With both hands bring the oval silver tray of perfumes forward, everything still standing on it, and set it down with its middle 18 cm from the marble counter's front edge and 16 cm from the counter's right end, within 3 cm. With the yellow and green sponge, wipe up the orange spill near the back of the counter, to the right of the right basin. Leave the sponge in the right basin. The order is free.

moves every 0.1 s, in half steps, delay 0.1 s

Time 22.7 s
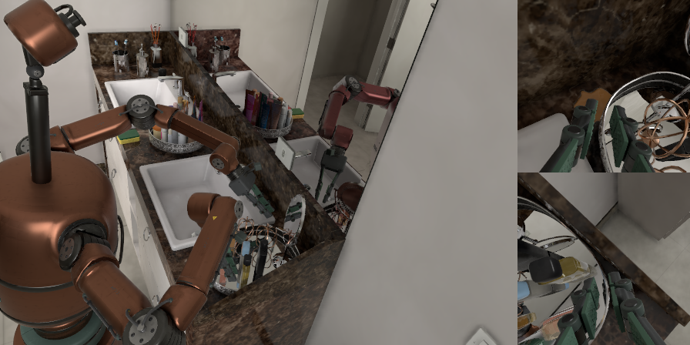C538 R514749433532595495484500401016e473701353 L545755510569570481473500404020e423696558

R500572502 L515548489
R498564501e493496494 L505540495
R498552500e495498497 L500536500
R498542501 L498532500
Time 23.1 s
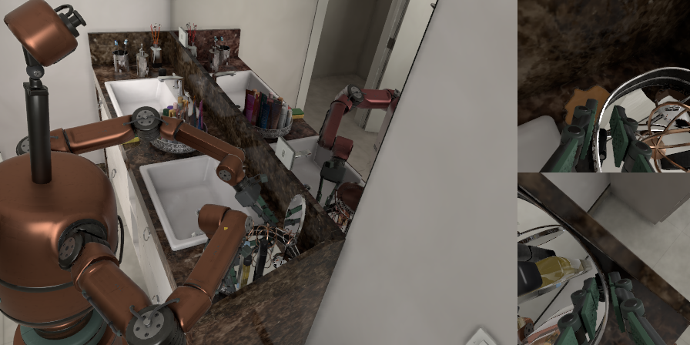C538 R514762433527596495482500402016e473701353 L549763507568571482475500403020e425701554

R500536502 L498530500
R500532500 L500528500
R498522500 L500518500
R498510500
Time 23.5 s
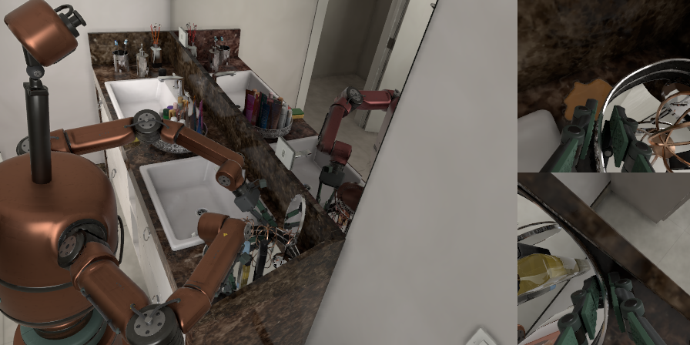C538 R514768433527596495482500402016e473701353 L549768507568571482475500403020e426703554

hold
R498500500500500500484 L498498500500500500480
hold
hold
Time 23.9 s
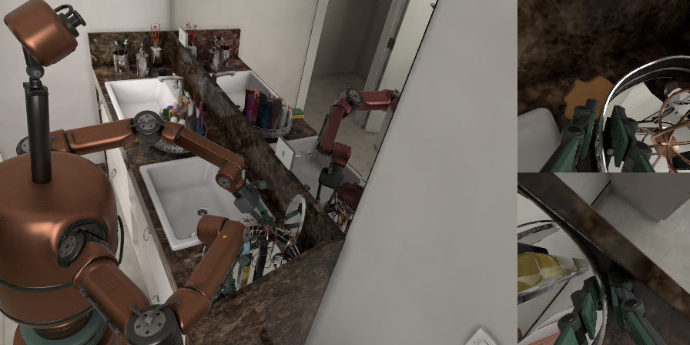C538 R514769433527596495482500402014e473701353 L549769507568571482475500403017e426704554

hold
hold
L498498501
hold
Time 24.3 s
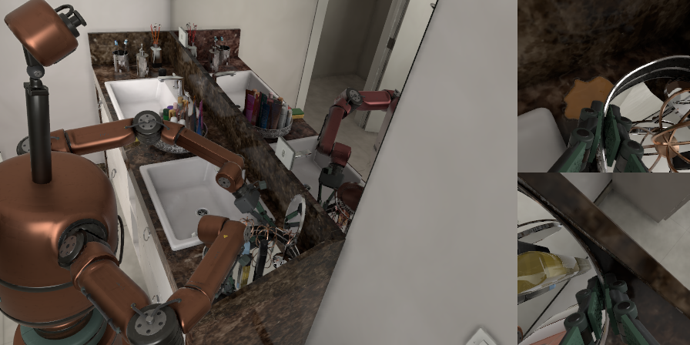C538 R514769434527596496483500401006e473701353 L549769507568571482475501403007e426703554

hold
R497496495
R499496498496502499500 L498498500
R499494498494502501500 L498496500
